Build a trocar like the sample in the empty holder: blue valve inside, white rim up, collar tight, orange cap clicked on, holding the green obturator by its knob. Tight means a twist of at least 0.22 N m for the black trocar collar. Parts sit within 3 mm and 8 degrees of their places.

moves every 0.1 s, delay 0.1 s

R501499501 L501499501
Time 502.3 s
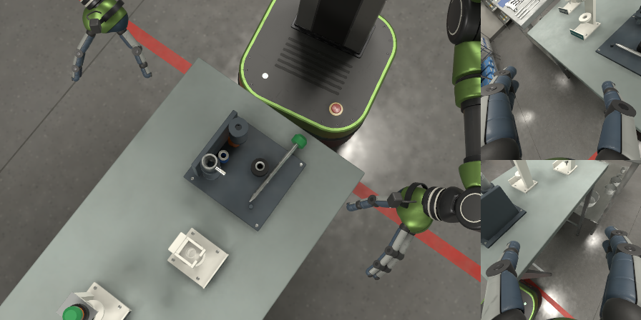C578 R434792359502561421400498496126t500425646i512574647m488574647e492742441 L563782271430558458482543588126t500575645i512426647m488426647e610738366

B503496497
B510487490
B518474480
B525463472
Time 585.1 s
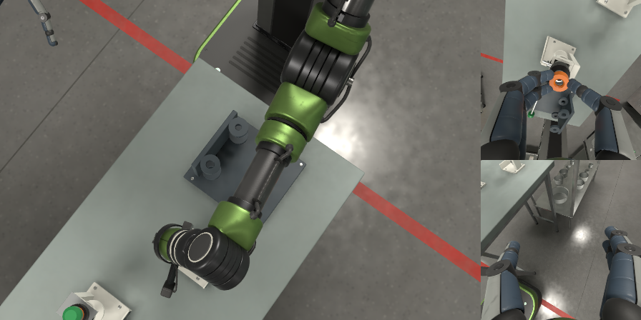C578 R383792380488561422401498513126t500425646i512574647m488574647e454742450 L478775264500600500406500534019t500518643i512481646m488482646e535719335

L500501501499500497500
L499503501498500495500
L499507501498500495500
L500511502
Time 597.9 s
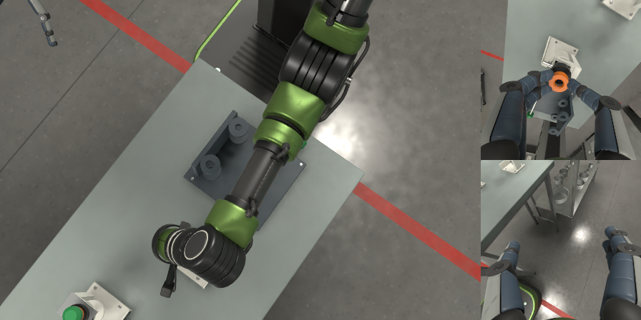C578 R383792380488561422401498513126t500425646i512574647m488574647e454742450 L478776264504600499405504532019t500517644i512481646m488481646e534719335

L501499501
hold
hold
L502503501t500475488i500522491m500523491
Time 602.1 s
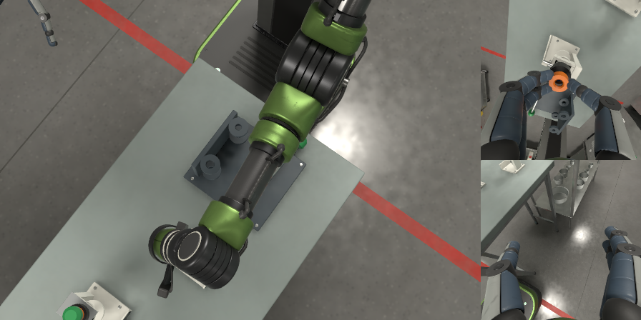C578 R383792380488561422401498513126t500425646i512574647m488574647e454742450 L478778265506600501405506532019t500517644i512481646m488481646e533718335

hold
Lt500481491i500517494m500518493
Lt500493497i500506498m500506498
L501500501500499500500t500501500i500499500m500499500
Lt500502500i500498500m500498500
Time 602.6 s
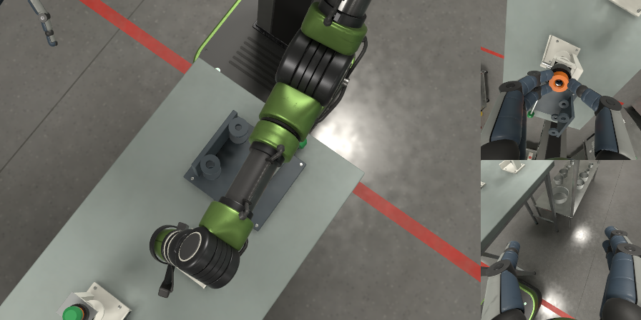C578 R383792380488561422401498513126t500425646i512574647m488574647e454742450 L478780264506600500405506531021t500518644i512480646m488480646e533718334

L501499501500498501500t500503500i500497500m500497500
L502493501t500504500i500496500m500496500
L502487501500499502500t500506501i500495500m500494500
L502486501500500503500t500505501m500496500
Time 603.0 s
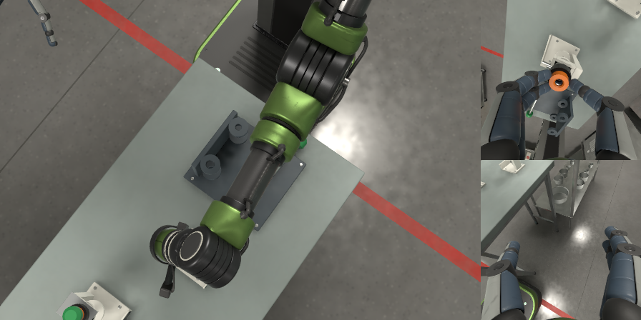C578 R383792379488561422401498513126t500425646i512574647m488574647e454742450 L478778264505600501405505530030t500523644i512476646m488476647e534719335

L501490501500500505500t500504501
L501494501
Lt500502501
hold
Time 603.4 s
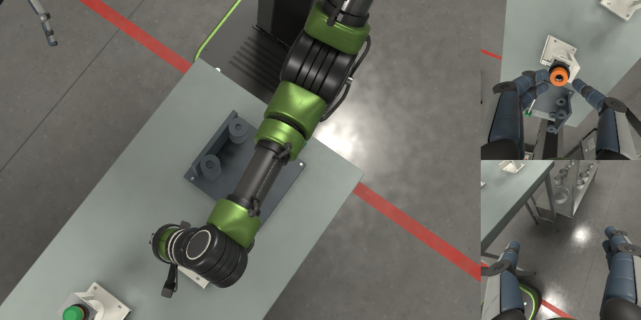C578 R383792380488561422401498513126t500425646i512574647m488574647e454742450 L478775265501600500405500530036t500527645i512473646m488474647e535720336

Lt500497500i500503500m500504500
Lt500495500i500504500m500505500
Lt500495500i500504500m500505500
Lt500495500i500504500m500505500
Lt500495500i500504500m500505500
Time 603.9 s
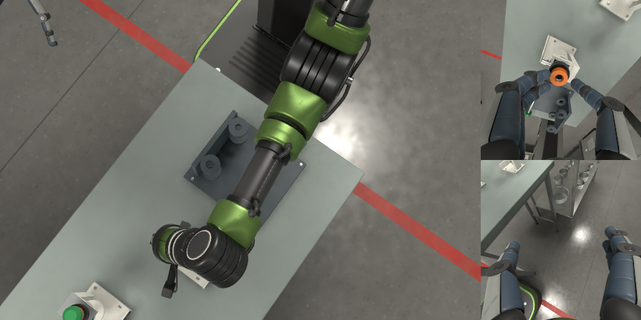C578 R383792380488561422401498513126t500425646i512574647m488574647e454742450 L478775265501600501405500530028t500523645i512477646m488478647e535720336

Lt500495500i500504500m500505500
Lt500495500i500504500m500505500
Lt500495500i500504500m500505500
Lt500495500i500504500m500505500
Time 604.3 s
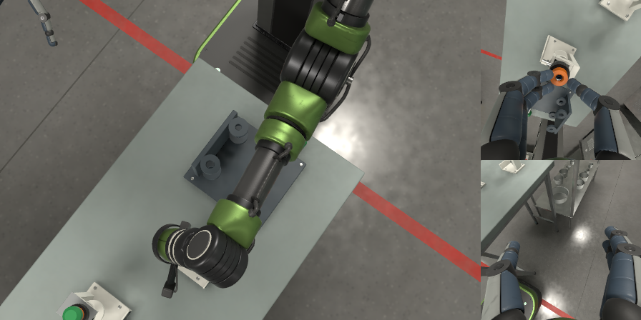C578 R383792380488561422401498513126t500425646i512574647m488574647e454742450 L478775265501600501405500530015t500516645i512482646m488485647e535720336

Lt500495500i500504500m500505500
Lt500495500i500504500m500505500
Lt500495500i500504500m500505500
Lt500495500i500504500m500505500
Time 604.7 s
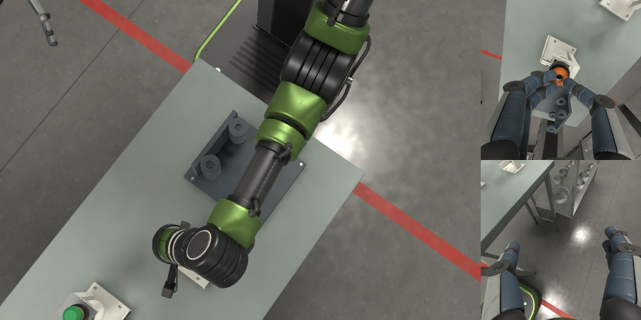C578 R383792380488561422401498513126t500425646i512574647m488574647e454742450 L478775265501600501405500530006t500511645i512486646m488490647e535720336

Lt500495500i500504500m500505500
Li500504500m500504500
Li500504500m500503500
Li500504500
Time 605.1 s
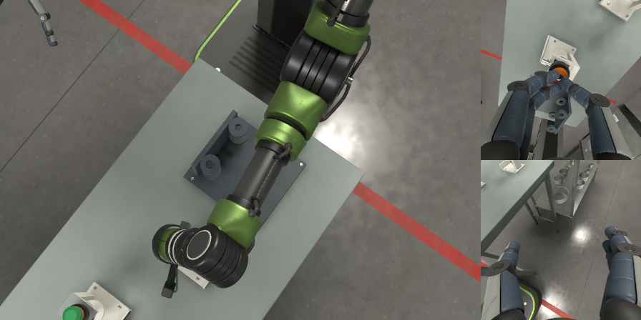C578 R383792380488561422401498513126t500425646i512574647m488574647e454742450 L478775265501600501405500530000t500506646i512491646m488494647e535720336

Li500504500
Lt500496498i500501499m500504498
Lt500488494i500507496m500510495
Lt500480489i500513493m500516492
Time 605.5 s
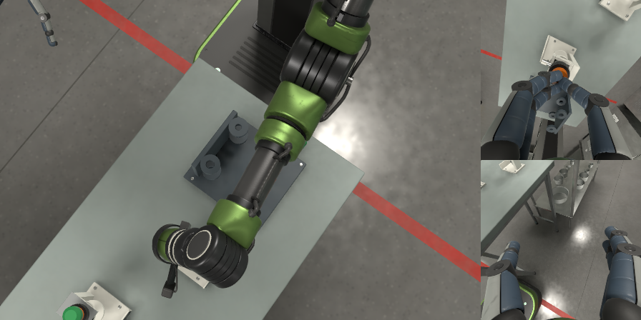C578 R383792380488561422401498513126t500425646i512574647m488574647e454742450 L478775265501600501405500530000t500504645i512494645m488496646e535720336

Lt500486493i500509496m500512495
L500500501502500500500t500495497i500503499m500506497
L500502501504500499500t500501501i500498501m500501500
L500505500t500501500
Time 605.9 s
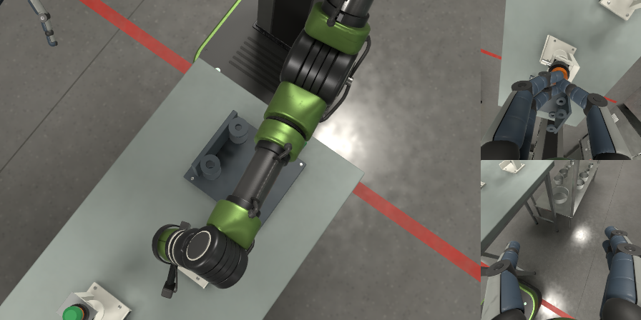C578 R383792380488561422401498513126t500425646i512574647m488574647e454742450 L478776265501600503405500530000t500503644i512494645m488496647e535719335

L500508501
L501511501t500498499i500501500m500502499
L501514501t500488493i500509496m500510495
L501517501t500478486i500516492m500518490
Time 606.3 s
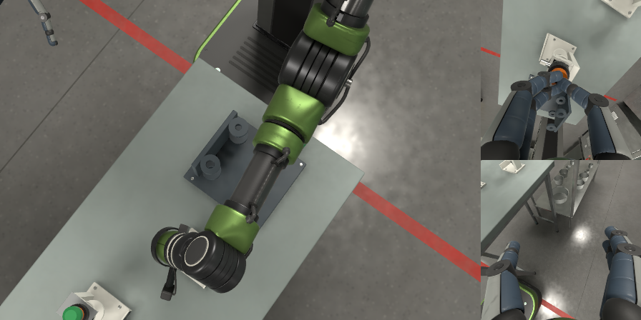C578 R383791380488561422401498513126t500425646i512574647m488574647e454742450 L478777264501600504405500530000t500503644i512495645m488497646e534717333

L501519502t500476485i500518491m500521489
L500518502t500481488i500514494m500516492
L499515502t500482489m500516493
L499509502t500481488m500516493
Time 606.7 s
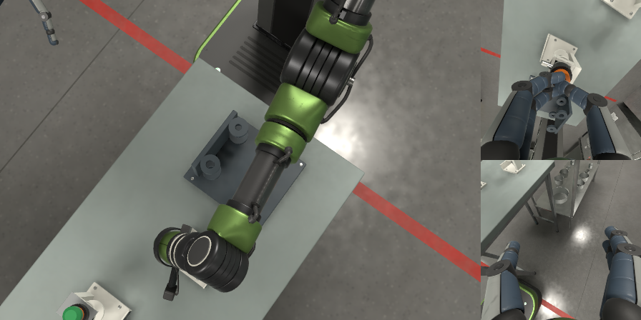C578 R384791380488561422401498513126t500425646i512574647m488574647e454742450 L478777264501600503404500530000t500499642i512498642m488500643e534717333

L499502502i500514495
L499496502t500480487i500515493m500517492
L499491502t500482488i500514493m500516492
Lt500496495i500502498m500504497
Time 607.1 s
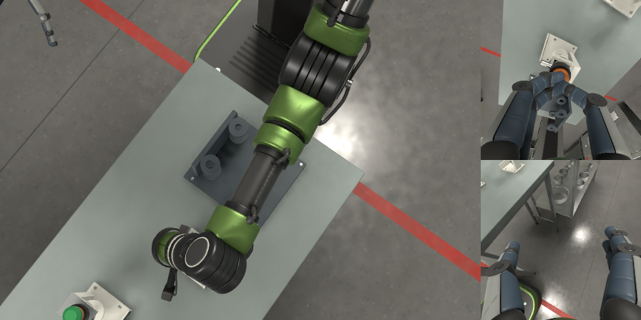C578 R383792379488562422401498513126t500425646i512574647m488574647e454742450 L477777264502600504405500530000t500499642i512497644m488499644e534718333

L501493503t500518502i500485502m500484502
Lt500524503i500480503m500474503
Lt500525504i500478504m500476503
Lt500518502i500484502m500483501
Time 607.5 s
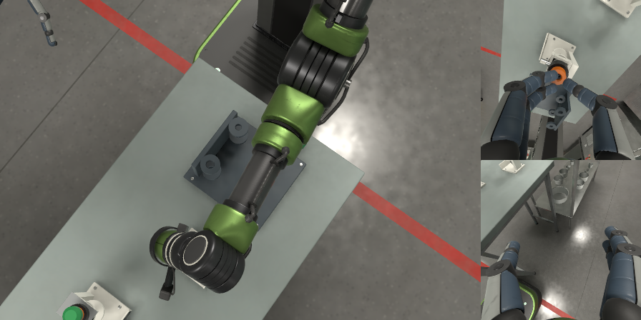C578 R383791380488561422401498513126t500425646i512574647m488574647e454742451 L477775265502600504405500530023t500520645i512480646m488479647e534718334

Li500492501
Lt500504500i500496500m500497500
Li500499500
hold
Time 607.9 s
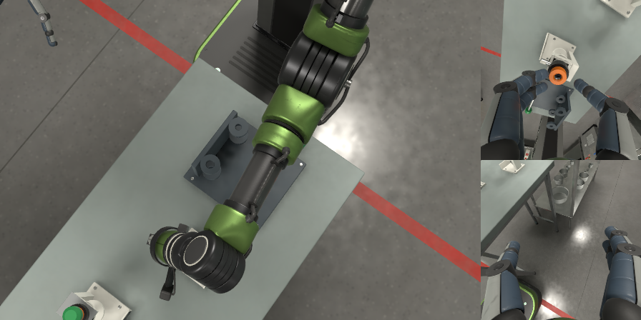C578 R383792379488561422401498513126t500425646i512574647m488574647e454742450 L477775264502600504405500530040t500529645i512472647m488472647e534718334

Lt500499500i500501499m500501499
hold
Lm500501500
hold
L501500500
L503503501498500501500
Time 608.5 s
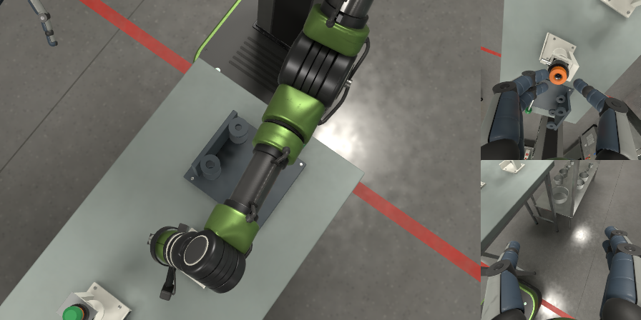C578 R383792380488561422401498513126t500425646i512574647m488574647e454742450 L477775265502600504405500530038t500528645i512473646m488473647e534718334

L504506501496500501500m500501500
L504511501496500501500t500496499i500503500m500504499
L503512501t500496501i500504501m500505500
L501509501t500491500i500504500m500505500
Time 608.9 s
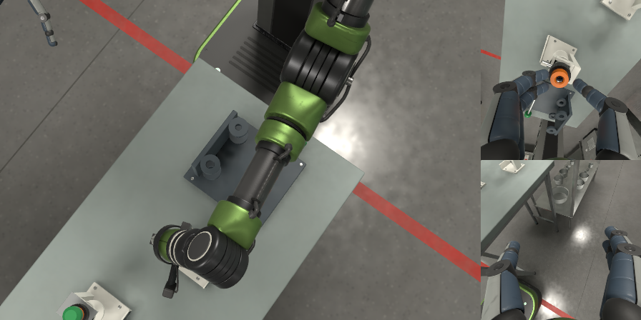C578 R383792380488561422401498513126t500425646i512574647m488574647e454742450 L478778264501600500405500530033t500526645i512475646m488476646e535720336

L501505501t500496500i500505500m500504500
L500500500t500495500i500505500m500505500
L501498501i500505500
L501496501t500497499i500502499m500503499
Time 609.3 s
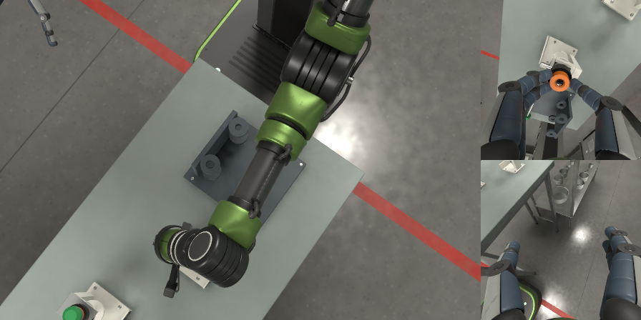C578 R383792379488561422401498513126t500425646i512574647m488574647e454742450 L478779264501600500405500530024t500521646i512480647m488479647e535720336

L501496501t500494498i500503498m500504498
Lt500491497i500506498m500506498
Li500507498m500507498
Lt500491497m500508498
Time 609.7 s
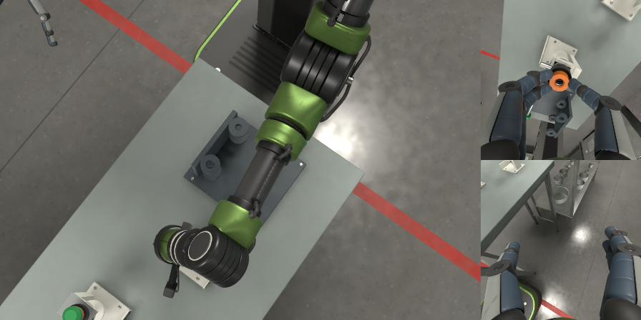C578 R383792380488561422401498513126t500425646i512574647m488574647e454742450 L478779264501600500405500530021t500519645i512480646m488481646e535720336

Lt500491497i500508498
Lt500490497m500509498
L501499501t500489496i500509497m500509497
L501501501
L501502501t500492497i500507498m500507498
L501502501t500498500i500501500m500501500
L501500501500499501500t500501500i500499500m500499500
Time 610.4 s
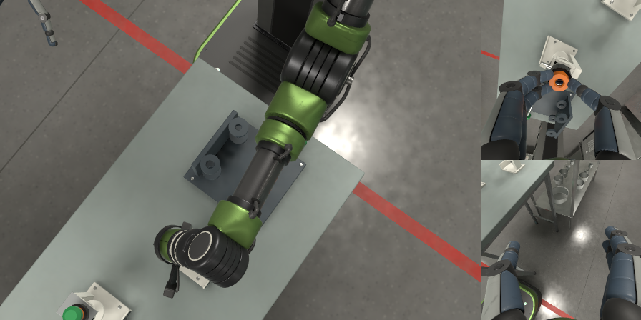C578 R383792380488561422401498513126t500425646i512574647m488574647e454742450 L478780264501600500405500530021t500519645i512480646m488481647e535720336

Lt500502500i500497500m500497500
L502496502500499500500t500503500i500496500m500496500
L503486503t500506500i500494500m500494500
L509478509t500508500i500494500m500494500
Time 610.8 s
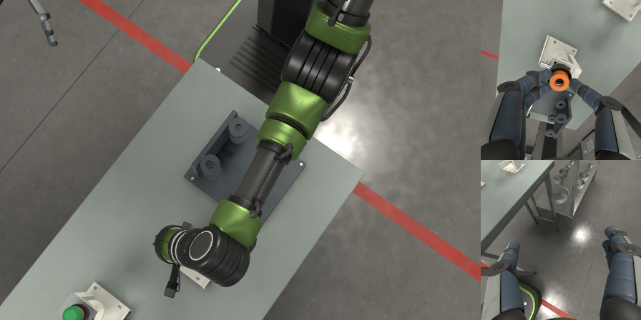C578 R383792380488561422401498513126t500425646i512574647m488574647e454742450 L478779265500600500404500529027t500522645i512477647m488477647e536721336

L522480524499502501500t500506500i500496500
L534490538498504501500t500505500i500496500m500496500
L542502547498507501500t500506500i500494500m500494500
L545510549498508501500
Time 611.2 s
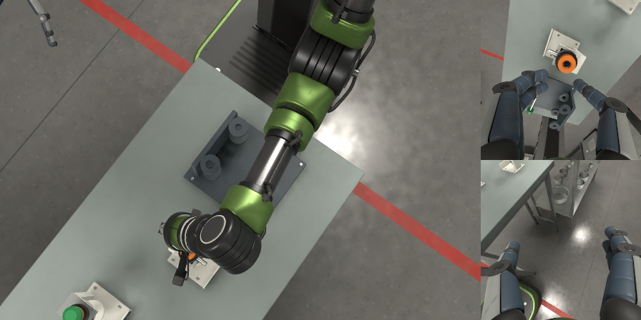C578 R383792379488561422401498513126t500425646i512574647m488574647e454742450 L486773273499600498405500531041t500529645i512471647m488472647e543731348

L545517549498509501500t500504500
L545521549498509501500
L544523548498509501500
L543523548498508501500
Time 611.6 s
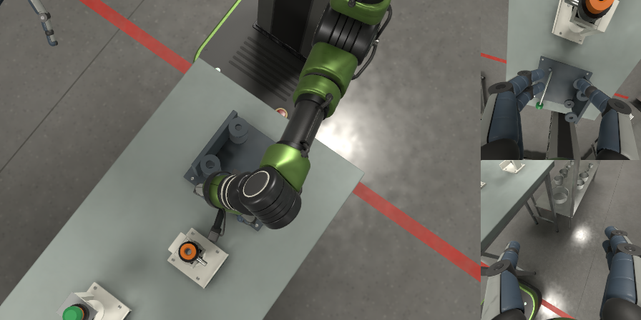C578 R383792380488561422401498513126t500425646i512574647m488574647e454742450 L501779290497600495409500541049t500534645i512467647m488468647e554741366

L543524548498508501500
L543525548498508502500
L542527547498509502500
L542528546497509501500
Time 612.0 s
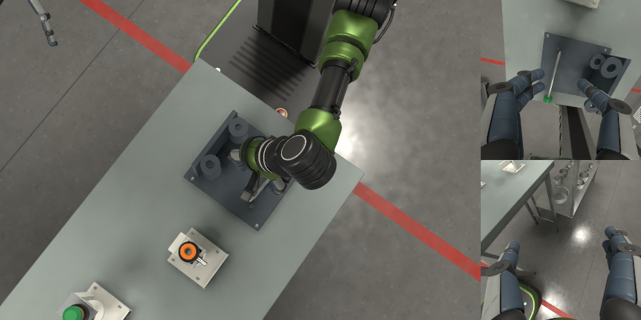C578 R383792380488561422401498513126t500425646i512574647m488574647e454742450 L516788307494600492414499550050t500534645i512467647m488467647e563745386

L541530545497509501500
L540533544497508501500
L537536541498508501500
L532538535498506501500
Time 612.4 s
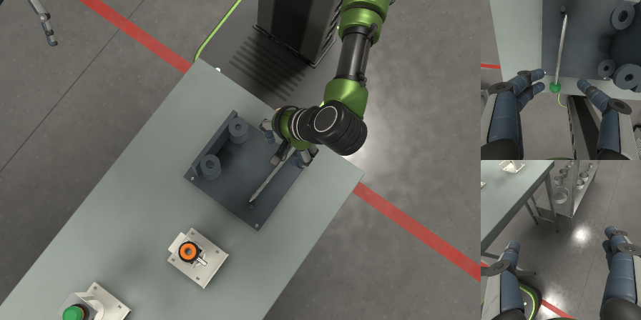C578 R383792380488561422401498513126t500425646i512574647m488574647e454742450 L530799322491599489419499559050t500534645i512467647m488467647e567744404

L523537525499504500500
L514531515
L507519507
L503508502500501500500
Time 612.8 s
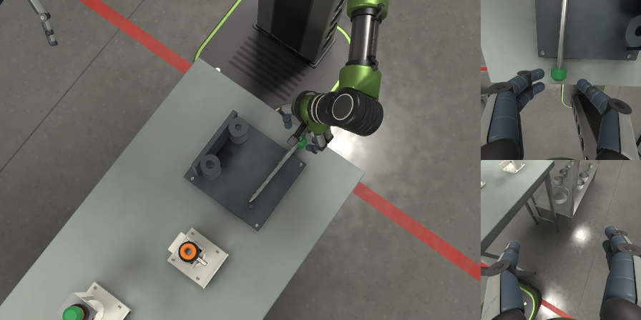C578 R383792380488561422401498513126t500425646i512574647m488574647e454742450 L537811331490599488422500563050t500534645i512467647m488467647e567743411

hold
hold
hold
L501505500
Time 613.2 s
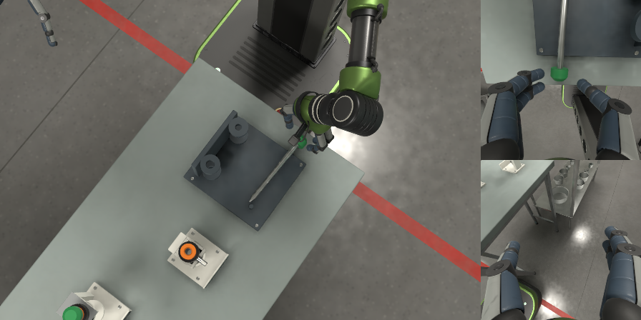C578 R383792380488561422401498513126t500425646i512574647m488574647e454742450 L537812331490599489423500564050t500534645i512467647m488467647e567743411

L500511499
L500516498
L500516497m500501500
L500516498t500496499i500504499m500504499
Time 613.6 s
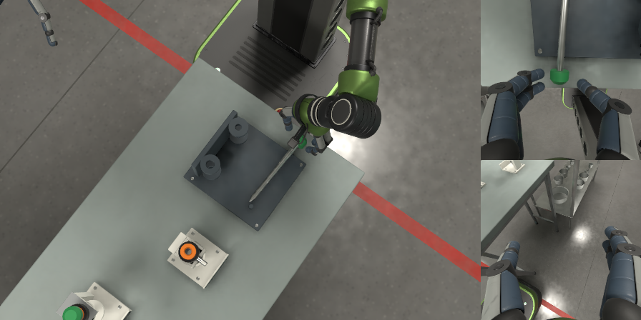C578 R383792380488561422401498513126t500425646i512574647m488574647e454742450 L537817330490599489423500564050t500534645i512467647m488467647e567743409

L500514499t500497500i500503500m500504500
L500510499t500489500i500511500m500511500
L500505500t500489500i500511500m500511500
L500502500t500492500i500508500m500507500
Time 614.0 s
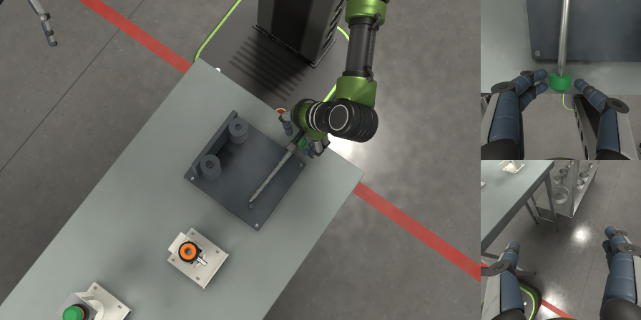C578 R383792380488561422401498513126t500425646i512574647m488574647e454742450 L537821330490599489423500564032t500525645i512475646m488476647e567744407

Lt500492498i500506498m500507498
Lt500484494i500513496m500513496
Lt500476489i500520493m500519493
hold
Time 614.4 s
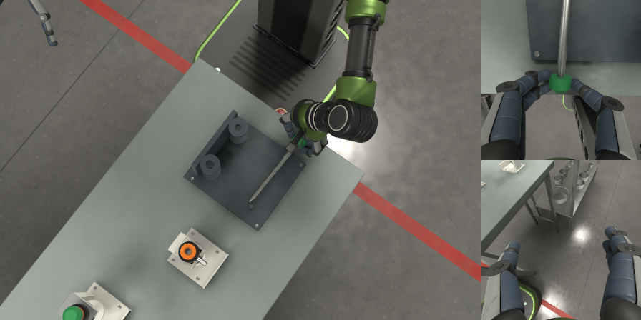C578 R383792380488561422401498513126t500425646i512574647m488574647e454742450 L537821330490599489423500564026t500521644i512477646m488479646e567744407

Lt500477490i500521493m500520493
hold
hold
Li500521492
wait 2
L500487500499501499500
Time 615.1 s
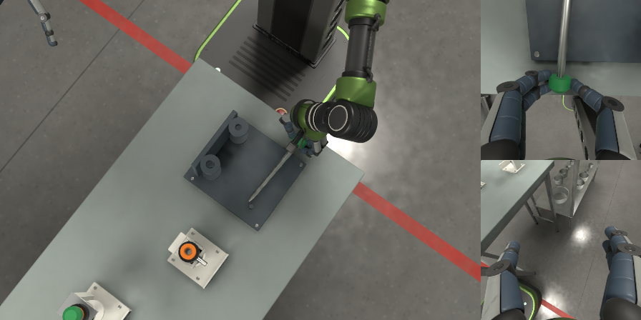C578 R383792380488561422401498513126t500425646i512574647m488574647e454742450 L537821330490599489423500564025t500521644i512477646m488479646e567744407

L500474499497502499500
L498460499492506498500
L497454498487509497500
L496456497484512495500
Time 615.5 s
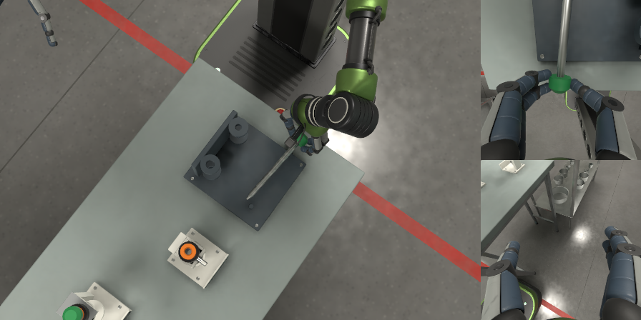C578 R383792379488561422401498513126t500425646i512574647m488574647e454742450 L536810329492598481427507568025t500521644i512477646m488479646e568743412

L495462496484513493500
L494468495484514492500
L493471494483514492500
L492472493483513492500
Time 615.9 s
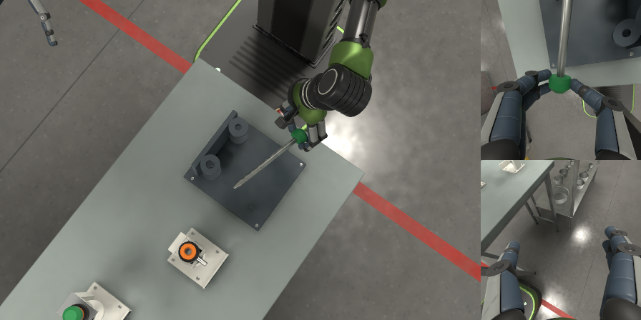C578 R383792380488561422401498513126t500425646i512574647m488574647e454742450 L534797326496593463440528575025t500521644i512477646m488479646e572742416

L492472493482513492500
L492473493482512491500
L491473492482512491500
L490474491483511490500
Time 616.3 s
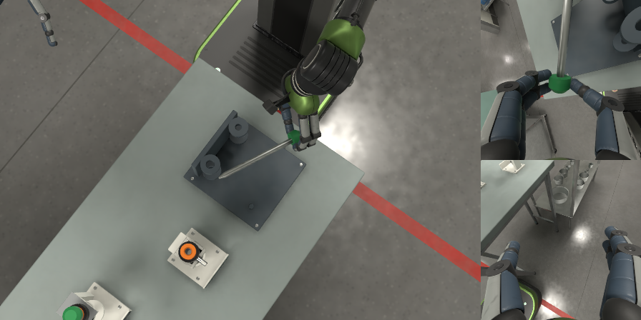C578 R383792380488561422401498513126t500425646i512574647m488574647e454742450 L531788323499583444457550575025t500521644i512477646m488479646e578741418

L490474490483511489500
L489475489483511489500
L488475488483510488500
L487475487483509487500
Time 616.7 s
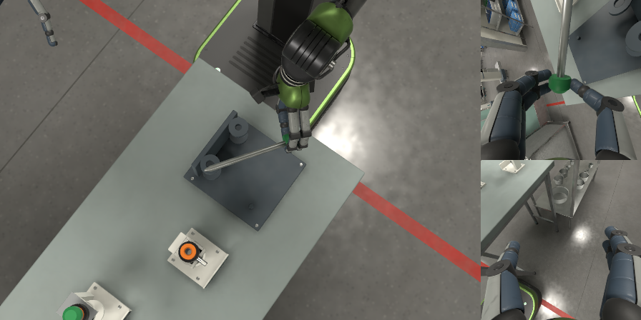C578 R383792380488561422401498513126t500425646i512574647m488574647e454742450 L527779319501570429475569567025t500521644i512477646m488479646e582741415

L487474487483509486500t500478491m500520492
L486474486484509486500
L485475485485508485500
L485475484486507484500
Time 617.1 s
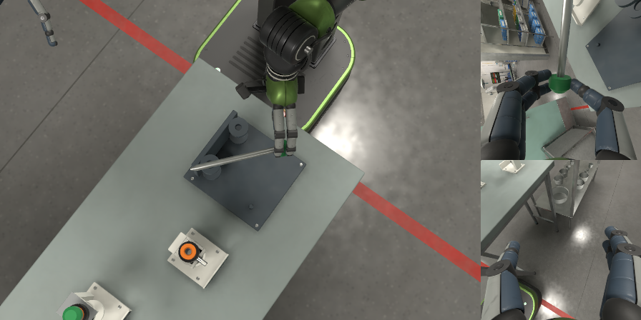C578 R383792380488561422401498513126t500425646i512574647m488574647e454742450 L522769313504554416495584554025t500521644i512478646m488480646e582742408

L484475484487507483500
L483475483488506482500
L483476483489506481500
L483475482490505480500
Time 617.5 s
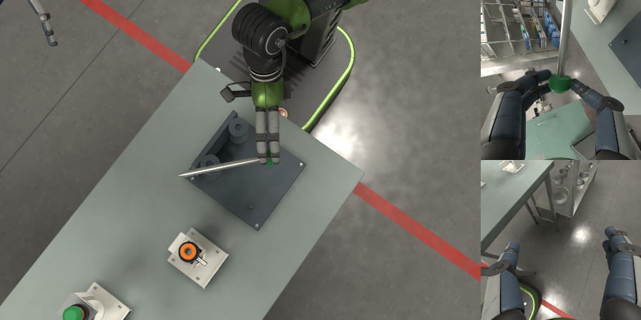C578 R383792380488561422401498513126t500425646i512574647m488574647e454742450 L516760307507540409518590541025t500521644i512478646m488480646e576744400

L483476481491505479500
L482476481492504478500
L482476481494504478500
L482476480495504478500
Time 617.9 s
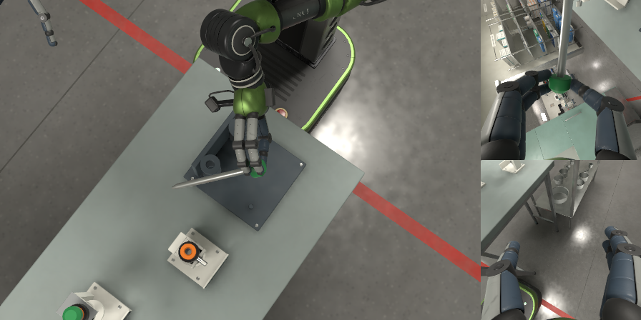C578 R383792380488561422401498513126t500425646i512574647m488574647e454742450 L509752300511529405544584530025t500521644i512478646m488480646e565745392

L482477480497504478500
L482477480498504478500i500522491
L482477480499503478500
L482478480499503477500
